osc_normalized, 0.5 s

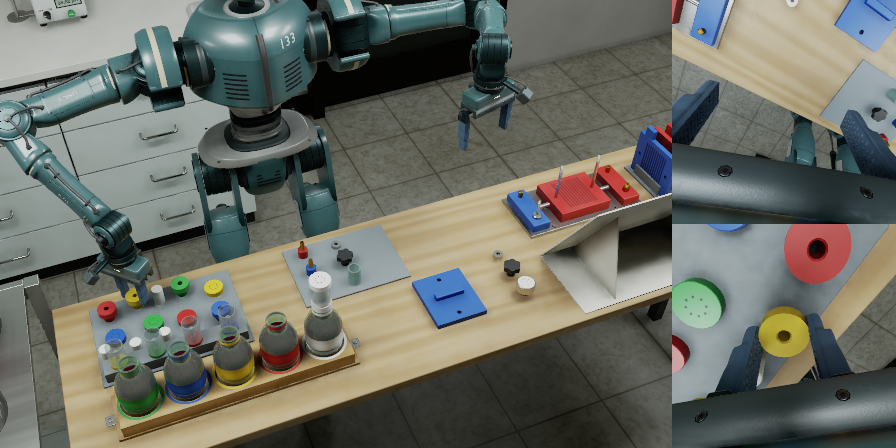R 300 -392 841, 0 0 -100, -70 -71 0, 40. L 371 420 1119, 1 0 -100, 29 -96 1, 110. Base. Camera 1576 -302 2169, -69 22 -69, 33 94 -3

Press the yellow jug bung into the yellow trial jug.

[0.238, 0.078, 0.301, 0.000, -0.003, 0.045, 0.42, 0.000, 0.000, 0.000, 0.000, 0.000, 0.000, -1.00, 0.000, 0.000, 0.000]
